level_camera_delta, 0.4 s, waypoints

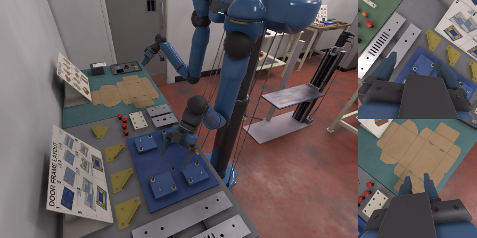R -228 575 1310, -55 81 21, 35 -1 94, 30. L -8 573 446, -38 81 -45, -76 0 65, 94. Base. Camera 861, 2 64 77, 100 -3 0

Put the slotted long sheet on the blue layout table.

R500500501 L519532467508508492500 B500500500
